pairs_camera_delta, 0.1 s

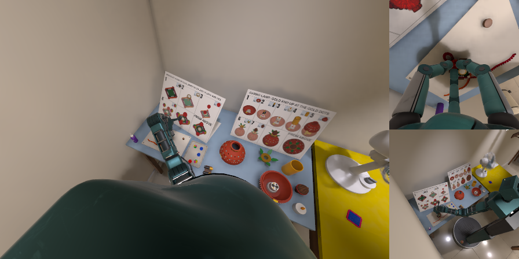R -167 31 822, 0 55 84, -11 83 -54, 8, tips 0 -12 153, 12 7 153, -10 6 153. Base. Camera 1487, 0 -55 -84

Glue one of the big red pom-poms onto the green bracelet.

position x=+0 y=+1 z=+1 rotation rx=-0.1 ry=+0.0 rz=+0.0 grip=+2 thumb thumb_x=+0 thumb_y=-1 thumb_z=+0 index index_x=+1 index_y=+1 index_z=+0 middle middle_x=-1 middle_y=+1 middle_z=+0 | base forward=+0 left=+0 turn_left=+0.0
